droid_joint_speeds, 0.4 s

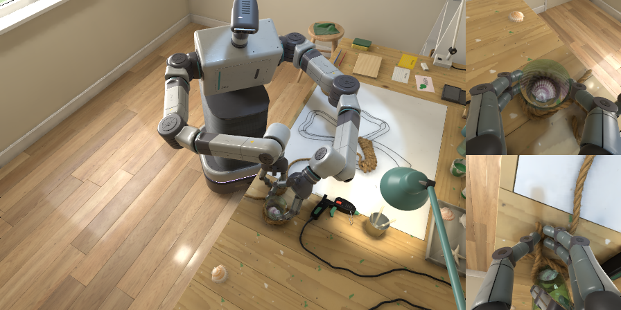R joints 108 18 -71 72 -106 101 163, 706 -27 24, 8 0 -100, 37 93 3, 4, tips 0 -13 147, 12 8 148, -12 8 148. L joints 113 17 -91 51 -51 57 -149, 819 -62 62, 13 -72 -68, -99 -17 0, 66, tips 0 43 145, 12 -39 146, -12 -40 147. Torso joints 54. Camera 1262 -301 945, -62 14 -77, 26 96 -4

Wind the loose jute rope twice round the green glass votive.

[0.00, -0.03, -0.01, -0.01, -0.02, 0.00, 0.07, 1.00, 0.000, -0.002, -0.002, 0.000, 0.000, 0.000, 0.000, 0.004, -0.001, 0.00, 0.00, 0.00, 0.00, 0.00, 0.00, 0.00, 0.60, 0.000, 0.000, 0.000, 0.000, 0.000, 0.000, 0.000, 0.000, 0.000, 0.000]
